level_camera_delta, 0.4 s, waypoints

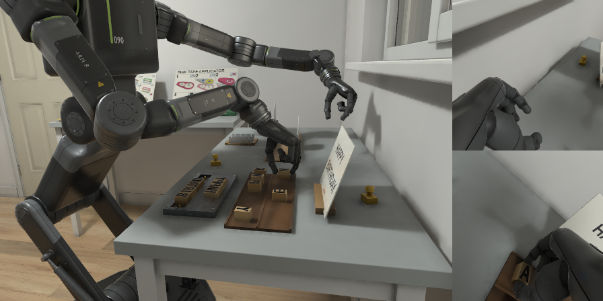R 140 263 802, 0 100 0, 98 0 -20, 16, tips 15 24 124, 15 68 126, 6 43 74, -10 40 66, -21 39 59. L 336 161 1003, -35 86 -37, -72 0 69, 19, tips 15 -23 124, 15 -70 125, 6 -44 75, -10 -40 66, -21 -39 60. Base. Camera 292, -1 25 97, 100 4 0

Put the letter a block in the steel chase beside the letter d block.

R500500500500500500484t501510498i502489497m500500497r500500497l500500498 L500500500500500500501t500500501i500500500m499500499r500500500l501500499 B500500500
